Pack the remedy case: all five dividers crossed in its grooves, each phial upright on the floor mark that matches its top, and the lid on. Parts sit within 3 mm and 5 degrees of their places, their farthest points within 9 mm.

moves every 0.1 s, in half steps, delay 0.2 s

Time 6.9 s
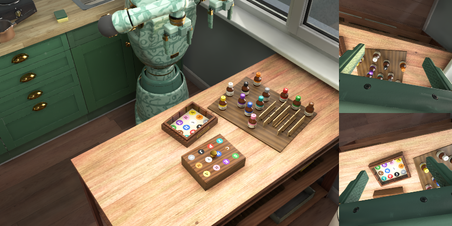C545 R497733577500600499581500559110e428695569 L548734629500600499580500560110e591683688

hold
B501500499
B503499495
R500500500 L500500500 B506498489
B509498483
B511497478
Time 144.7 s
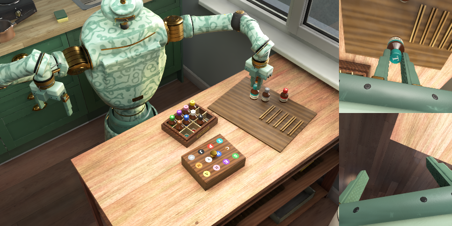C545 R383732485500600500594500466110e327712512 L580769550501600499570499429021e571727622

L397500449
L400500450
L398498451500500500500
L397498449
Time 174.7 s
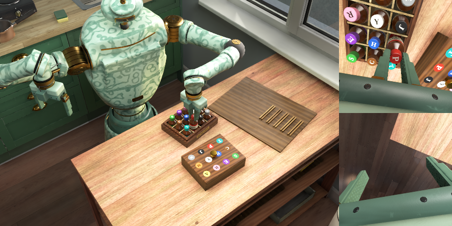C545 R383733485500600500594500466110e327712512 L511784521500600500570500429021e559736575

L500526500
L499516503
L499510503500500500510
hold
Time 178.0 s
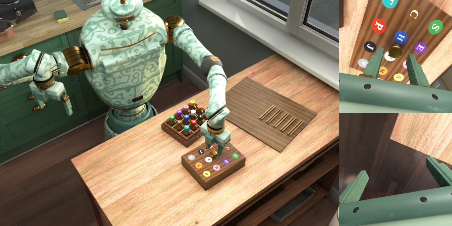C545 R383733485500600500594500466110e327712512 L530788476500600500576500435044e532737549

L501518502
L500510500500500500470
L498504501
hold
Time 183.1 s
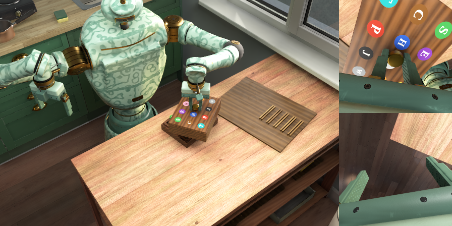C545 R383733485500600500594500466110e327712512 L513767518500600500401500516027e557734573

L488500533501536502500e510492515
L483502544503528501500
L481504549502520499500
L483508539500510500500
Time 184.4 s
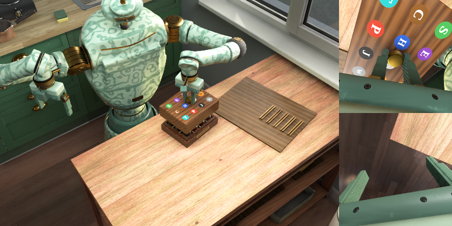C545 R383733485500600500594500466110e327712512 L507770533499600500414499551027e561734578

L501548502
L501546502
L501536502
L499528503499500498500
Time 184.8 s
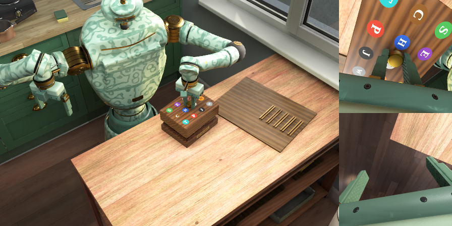C545 R383733485500600500594500466110e327712512 L508778532499600500415499552027e561741579

L499524503
L500518500
L499512498
L499514498
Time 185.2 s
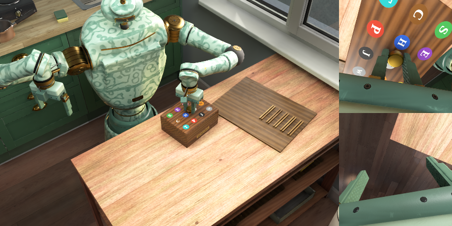C545 R383732485500600500594500466110e327712512 L508785533500600500414500552027e560747580

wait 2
L500516500
L500520500
L499522498
L499524498
hold
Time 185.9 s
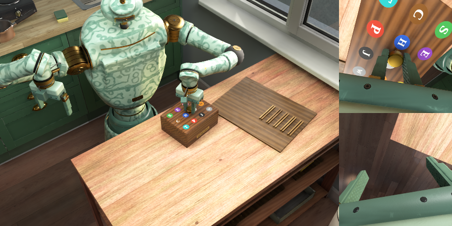C545 R383732485500600500594500466110e327712512 L508785533500600500414500552027e560747581

hold
L499514498502500499517
L499504498
L499500498
L499490503
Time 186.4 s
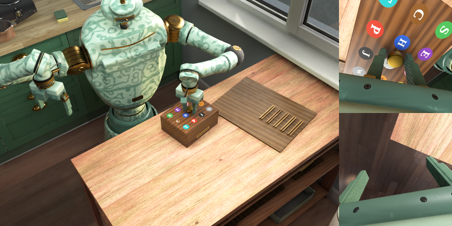C545 R383733485500600500594500466110e327712512 L508786532500600501414500552044e560747580

L499484503
L500472500
L500450500
L500426504
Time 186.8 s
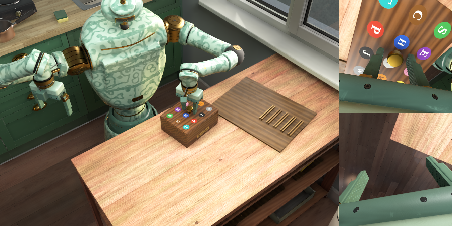C545 R383732485500600500594500466110e327712512 L508783532500600500414500552044e560746580

L497410514498500501500
L495408526
L494428537e506442515
L492450544e508462519
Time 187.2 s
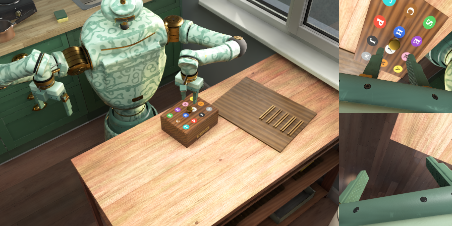C545 R383732485500600500594500466110e327712512 L507767534500600499415500552044e561733579

L494472537
L495488526
L497496514
hold
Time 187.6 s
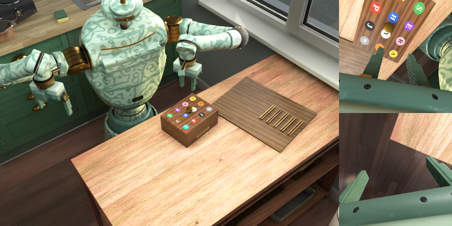C545 R383732485500600500594500466110e327712512 L506758542500600499414501552044e563724583

hold
hold
hold
hold
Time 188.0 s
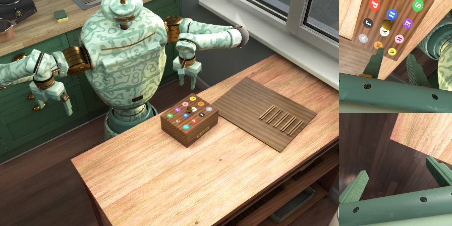C545 R383732485500600500594500466110e327712512 L506758544500600500415500552044e563723583

L498500501
hold
L500500500
L500500500
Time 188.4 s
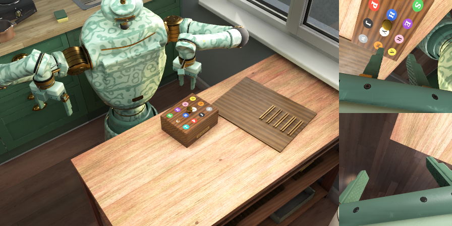C545 R383732485500600500594500466110e327712512 L506758543500600500415500552044e563723583

hold
hold
hold
hold
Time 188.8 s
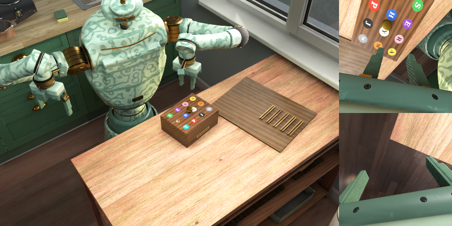C545 R383732485500600500594500466110e327712512 L506758543500600500415500552044e563723583

done
